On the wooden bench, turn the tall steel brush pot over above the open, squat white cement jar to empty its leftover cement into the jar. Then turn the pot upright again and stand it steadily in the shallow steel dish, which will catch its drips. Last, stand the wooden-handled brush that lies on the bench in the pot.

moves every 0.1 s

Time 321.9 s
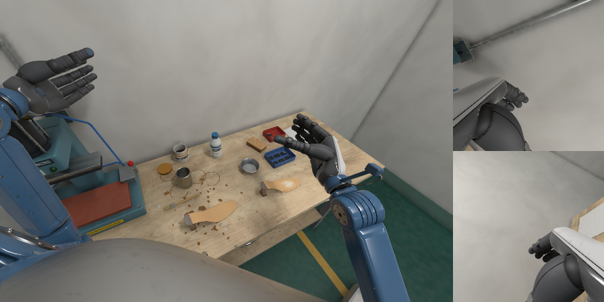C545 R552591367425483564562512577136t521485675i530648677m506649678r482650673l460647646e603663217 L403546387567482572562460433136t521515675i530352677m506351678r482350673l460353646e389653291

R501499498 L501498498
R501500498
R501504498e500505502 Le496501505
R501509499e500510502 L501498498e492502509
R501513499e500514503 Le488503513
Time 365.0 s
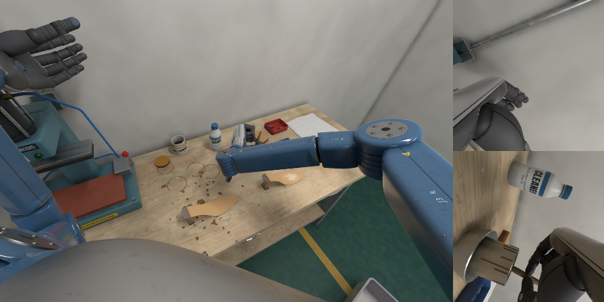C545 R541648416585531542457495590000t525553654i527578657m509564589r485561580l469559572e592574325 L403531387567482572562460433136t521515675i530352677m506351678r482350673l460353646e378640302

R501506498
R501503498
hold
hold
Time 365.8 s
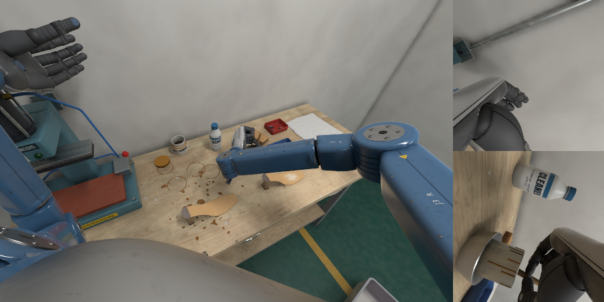C545 R542650416585531543457495590000t525553654i527578657m509564589r485561580l469559572e592576324 L403531387567482572562460433136t521515675i530352677m506351678r482350673l460353646e378640302

hold
hold
Rt501505498i500494497
Rt499500500i500500501
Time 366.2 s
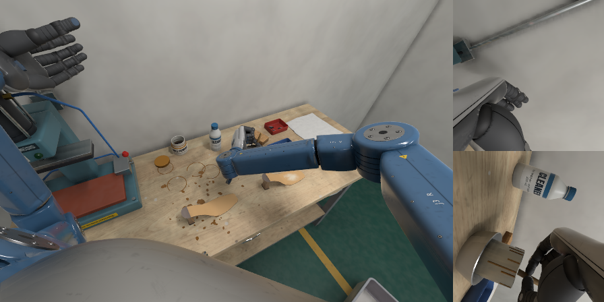C545 R542650416585531543457495590000t525553654i527578656m509564589r485561580l469559572e592576324 L403531387567482572562460433136t521515675i530352677m506351678r482350673l460353646e378640302

Rt500499500i500501500
hold
Rt500499499i500501499
Rt500498500i500502500
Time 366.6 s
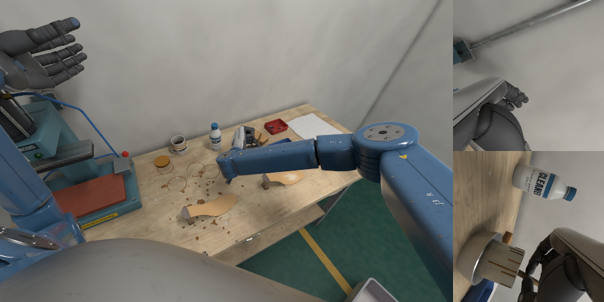C545 R542650416585531543457495590000t524552654i527580657m509564589r485561580l469559572e592576324 L403531387567482572562460433136t521515675i530352677m506351678r482350673l460353646e378640302

Rt501495500i500505500m500500501r500500501l500500501
Rt500492500i499509500m500499507r500498506l500500504
Rt500491501i498510500m500499508r500498505l501497507
Rt499495500m500500508r500498509l502495506
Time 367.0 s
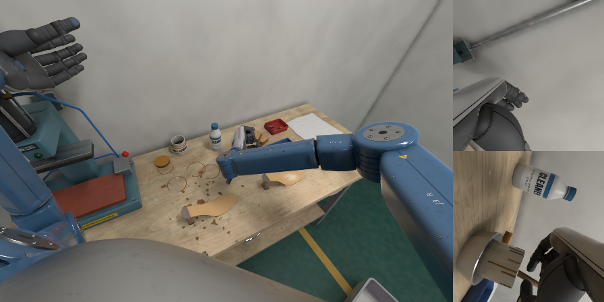C545 R542650416585531543457495590010t525544654i526589656m509563595r486559585l469558576e592576324 L403531387567482572562460433136t521515675i530352677m506351678r482350673l460353646e378640302

Ri499503500m500500508l501498506
Rm500499507r500499507l501499505
Rm500499506r500500503l501500503
Rm500500502r500500502l501500502
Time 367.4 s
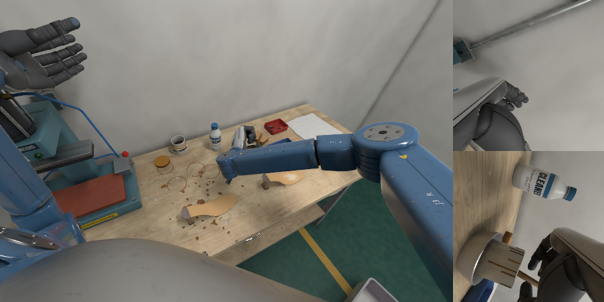C545 R542650416585531543457495590013t524542654i525592657m509562604r486558592l470555583e592576324 L403531387567482572562460433136t521515675i530352677m506351678r482350673l460353646e378640302

R499497498t500497501i499502500m500500502r500500501
R497494497t500493501i499506500l500500501e495497502
R492489495t499490501i499509500e493494503
R487483491t499491502i499508502e490493504
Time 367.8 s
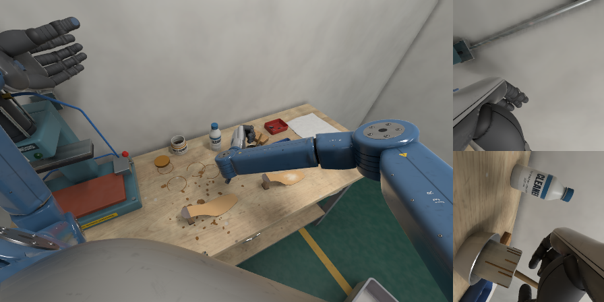C545 R540648416585531543457495590022t524536655i524597657m509562606r486558593l470555584e591574325 L403530387567482572562460433136t521515675i530352677m506351678r482350673l460353646e378640303

R481477488e492500502
R477473486i499502501e493510500
R475473485e493520498
R474471485e491525497
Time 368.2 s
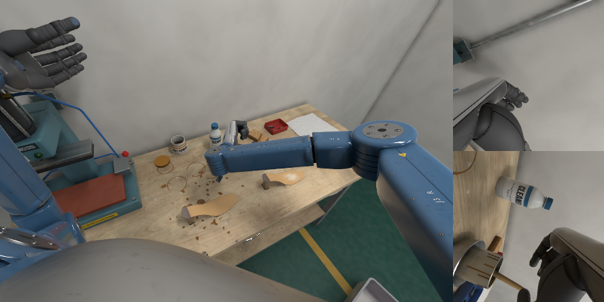C545 R530638411585531543456495590030t523530657i523602658m509562606r486558593l469555584e590576325 L403530387567482572562460433136t521515675i530352677m506351678r482350673l460353646e378640303

R475474485e488526497
R478477487e487523497
R483482490e488518498
R489488493e490514498
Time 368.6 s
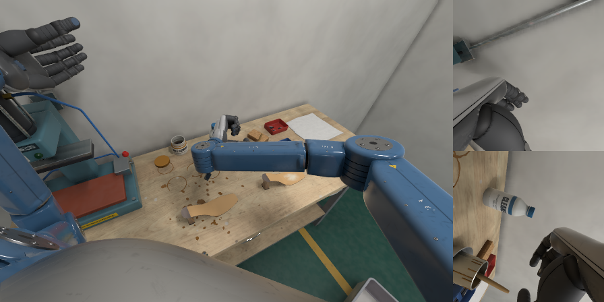C545 R521629406585532543456495590030t523530657i523602658m509562606r486558593l469555584e587585324 L403530387567482572562460433136t521515675i530352677m506351678r482350673l460353646e378640303

R494494495e492510499
R499496497
hold
hold
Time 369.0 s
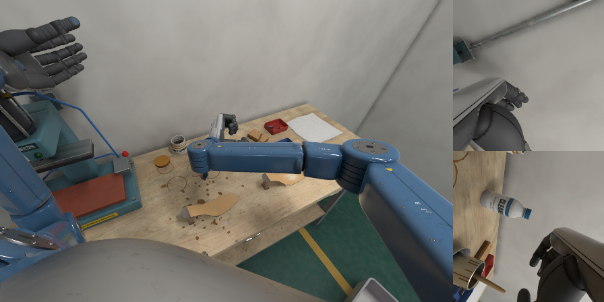C545 R519627405585531543457496590030t523530657i523602658m509562606r486558593l470555584e586587323 L403530387567482572562460433136t521515675i530352677m506351678r482350673l460353646e378640303

hold
hold
hold
hold
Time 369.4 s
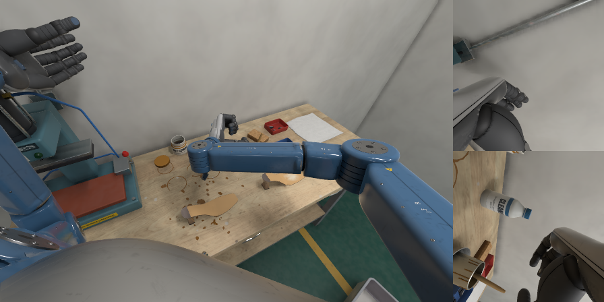C545 R519627405585531543457496590030t523530657i523602658m509562606r486558593l470555584e586587323 L403530387567482572562460433136t521515675i530352677m506351678r482350673l460353646e378640303

hold
hold
hold
hold
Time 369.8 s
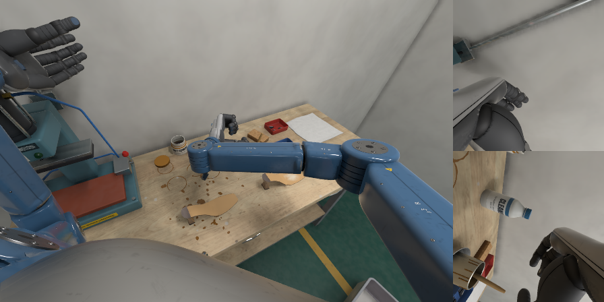C545 R519627405585531543457496590030t523530657i523602658m509562606r486558593l470555584e586587323 L403530387567482572562460433136t521515675i530352677m506351678r482350673l460353646e378640303

hold
hold
hold
hold
